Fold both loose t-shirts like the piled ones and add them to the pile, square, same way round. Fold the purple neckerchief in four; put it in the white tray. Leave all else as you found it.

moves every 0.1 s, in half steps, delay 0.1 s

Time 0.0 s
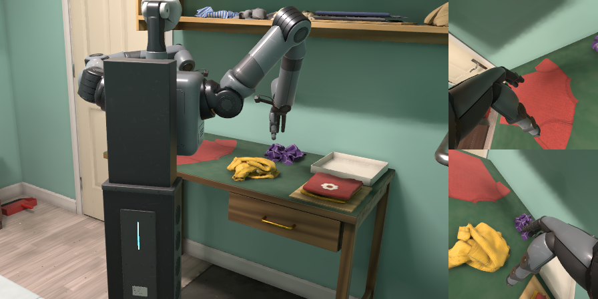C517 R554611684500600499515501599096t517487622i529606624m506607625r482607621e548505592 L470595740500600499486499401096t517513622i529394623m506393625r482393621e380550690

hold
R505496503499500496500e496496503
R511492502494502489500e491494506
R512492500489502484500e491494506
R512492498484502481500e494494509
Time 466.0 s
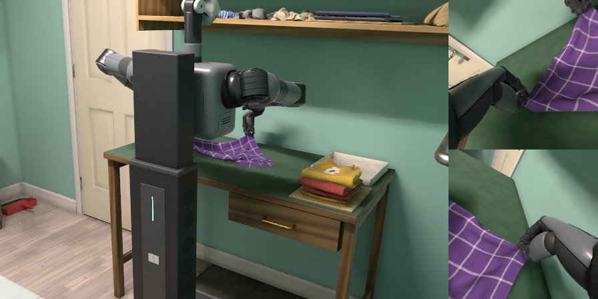C517 R535637782500600500467500594000t516550620i524555624m506556624r487551621e569569675 L466640762499600500486500401000t516452620i524442624m506444624r487448621e382550730

R500472490 L504482499
R500470490500504500500 L502482500
R500470488500504500500 L502480502
R500470488500506500500 L504482499
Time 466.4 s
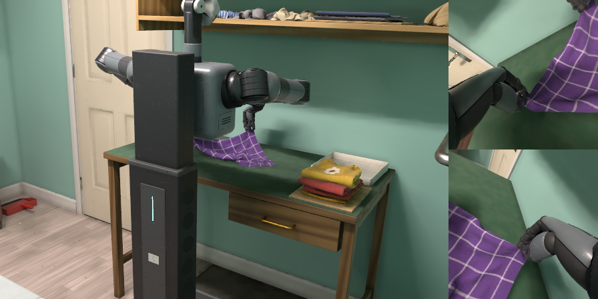C517 R535631780500600500470500596000t516550620i524555624m506556624r487551621e572567673 L467636762500600500486500401000t516452620i524442624m506444624r487448621e381548730

R500472490 L508484498500502500500e491516494
R500476490500504500500 L506486499e483538487
R498484492 L498490500500498500500e483540485
R499492496 Li499517493e490520492
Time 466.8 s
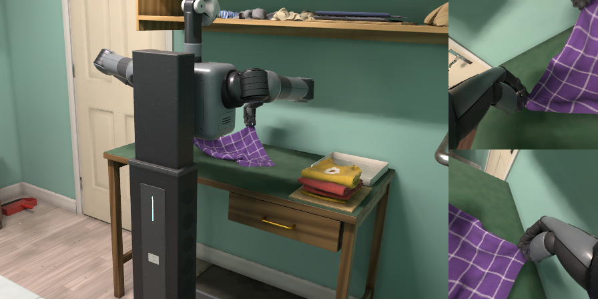C517 R535625778500600500474500596000t516550620i524555624m506556624r487551621e575564671 L468632762500600500485500401000t516452620i524442624m506444624r487448621e379551728

hold
L500498502
hold
hold
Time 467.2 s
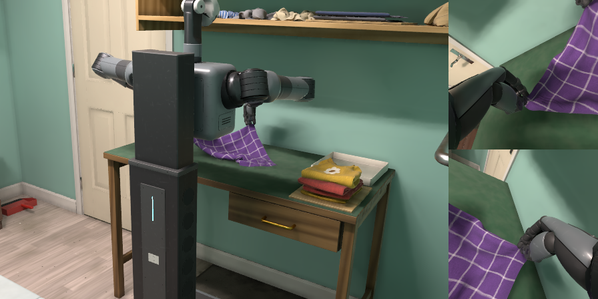C517 R535624777500600500474500597000t516550620i524555624m506556624r487551621e576564671 L467631762500600500486500401000t516452620i524443624m506444624r487448621e378553727

hold
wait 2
R511496485500506500500e514494487 L510488498500504500500e493536493
R522494469500514500500e527490474 L516476497500508500500e486566482
R529492462500516502500 L514470497500508500500e485576478
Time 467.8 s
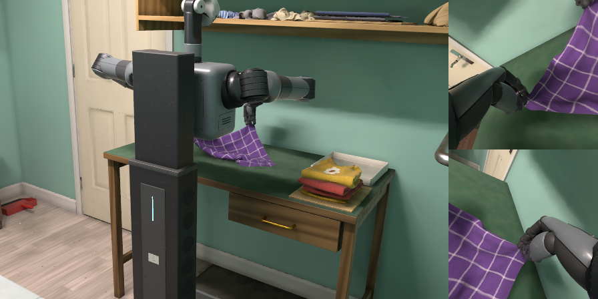C517 R536624776500600500476500597000t515550620i524555624m506556624r487551621e577563670 L468630762500600500485500401000t516452620i524443624m506444624r487448621e377556726

R529492462500516502500 L514468497500506502500e492580481
R529492462500516500500 L516470499500506502500e503582485
R527492462500514500500 L516474499500508500500e509572486
R523492463498516500500 L516480499500508500500e511550494
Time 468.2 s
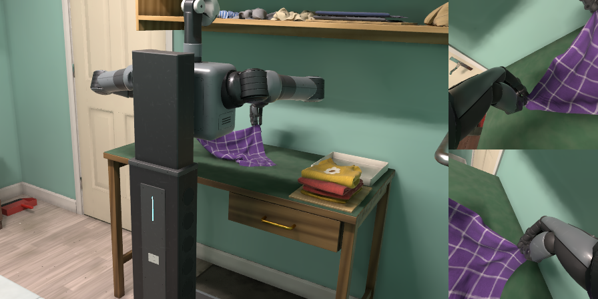C517 R542622768500600500488500599000t515550620i524555624m506556624r487551621e584562662 L471624762499600500479500402000t516452620i524443624m506444624r487448621e376573722

R521490461498516500500 L518484496500508500500e513530502
R520490459500516500500 L520486496502508500500e514518507
R520490457500516500500 L520488496502506500500
R518492456500518500500 L520490496500506500500m500508496
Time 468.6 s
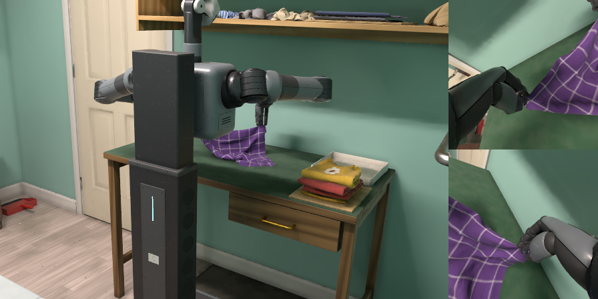C517 R547620760500600500499500600000t515550620i524555624m506556624r487551621e589561654 L475620761500600500474500404000t516452620i524443624m506444624r487448621e379580722

R516490458500518500500 L519490494500508500500
R516492460498516500500 L517490495500508500500
R518490458498516500500 L517490495500508500500
R518492458500516500500 L520492496500508500500
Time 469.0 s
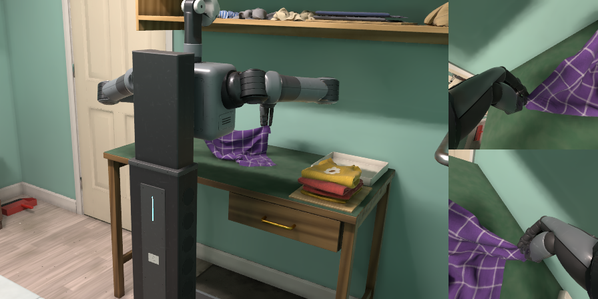C517 R551618751500600500512500599000t515550620i524555624m506556624r487551621e592561646 L479618760500600500469500405000t516452620i524443624m506444624r487448621e381582725

R516492458500516500500 L522492496500508500500
R516494456498516500500 L523492493500508500500
R514494456498516500500e510486467 L523494493500508500500
R511496455500516500500 L525496491500510500500
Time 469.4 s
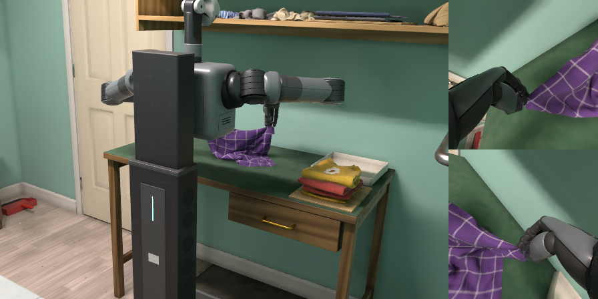C517 R554616741500600500524500597000t515550620i524555624m506556624r487551621e595560639 L484616759499600500463500407000t516452620i524443624m506444624r487448621e385583727

R511496455500516498500 L527496493500510500500
R513496454500514500500 L527496491500510500500
R513496454498514500500 L527496491500508500500
R513496454498516500500 L527496493500508498500
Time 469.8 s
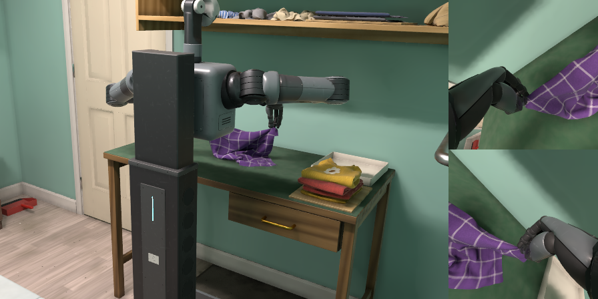C517 R557616732500600500535500594000t515550620i524555624m506556624r487551621e597557631 L489616758499600500456500410000t516452620i524443624m506444624r487448621e389585730

R511496455500516500500 L527496493500510498500
R511496455500516500500 L527496493500510500500
R511498455498516500500 L527496491500510500500
R514496456498514500500 L527494491500510500500
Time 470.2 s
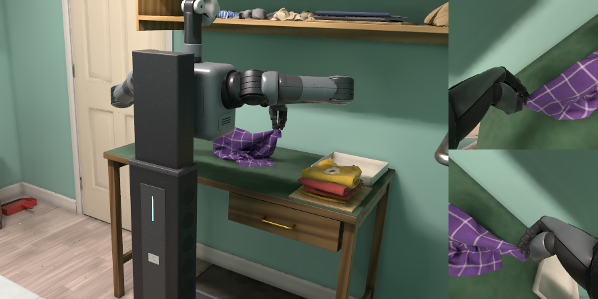C517 R560615722500600500546500589000t515550620i524555624m506556624r487551621e598556622 L495615756500600500450500413000t516452620i524443624m506444624r487448621e394586732

R512496457500514500500 L525496491500508500500
R507498472 L515498495500506500500
R502500489500504500500 L506498499
hold
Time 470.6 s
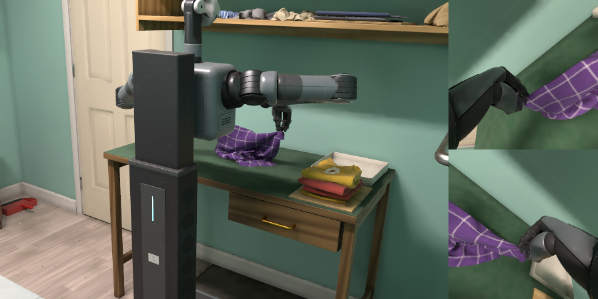C517 R562614714500600500554500584000t515550620i524555624m506556624r487551621e598554615 L500614754499600500445500416000t516452620i524443624m506444624r487448621e398587734

hold
hold
hold
hold
hold
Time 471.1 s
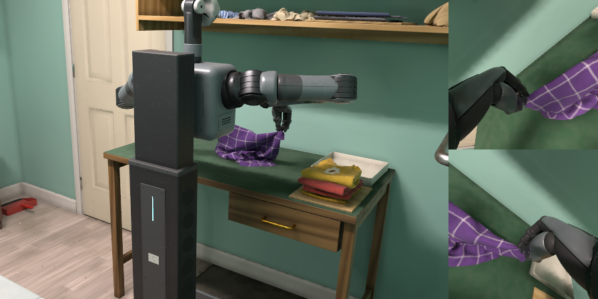C517 R562614713500600500555500584000t515550620i524555624m506556624r487551621e598554615 L500614754500600500445500417000t516452620i524444624m506444624r487448621e398588734

hold
R500498500
R500490500e500484502 L500492500e498484502
R500476500e500470502 L500476500e498470502
R500460500e500460502 L500458500e500460502
R500450498e500456500 L500448498e502456502
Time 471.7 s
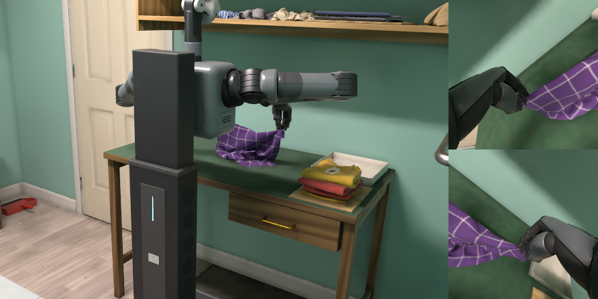C517 R562611714500600500555500584000t515550620i524555624m506556624r487551621e598550616 L500612754500600500445500416000t516452620i524444624m506444624r487448621e398584735

R500448498e500454500 L500450498e502454502
R500456500e500456502 L500456500e500458500
R500458500e500458502 L500458502e500458500
R500466500e500462502 L500466502e500460498
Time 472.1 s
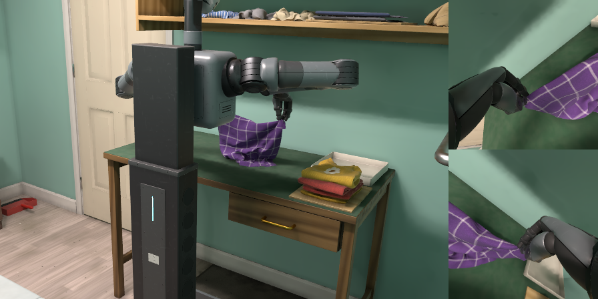C517 R562601713500600500555500584000t515550620i524555624m506556624r487551621e598541615 L500601754500600500445500417000t516452620i524444624m506444624r487448621e398575735

R500482500e500474502 L500480500e497472496
hold
hold
hold
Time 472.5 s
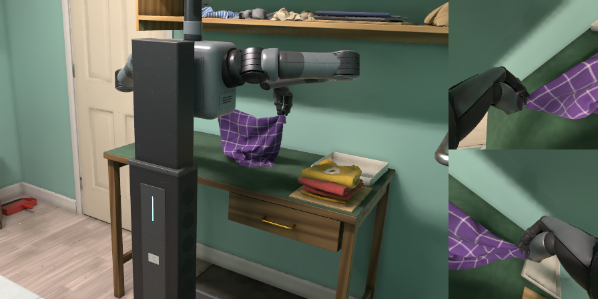C517 R562597713500600500555500584000t515550620i524555624m506556624r487551621e598535616 L500596754500600500445500417000t516452620i524444624m506444624r487448621e398569734

hold
hold
hold
B496500500
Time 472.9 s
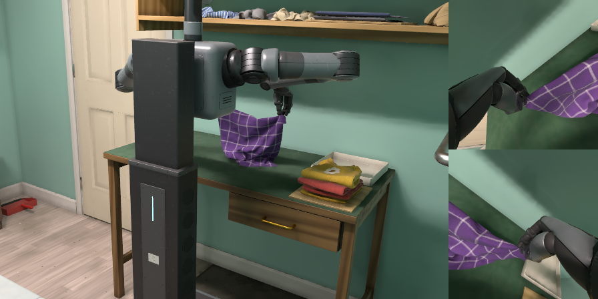C517 R562597714500600500555500584000t515550620i524555624m506556624r487551621e598535616 L500597754500600500445500417000t516452620i524444624m506444624r487448621e398569734

B488500500
B477500500
L495496493 B466500500
B456500500
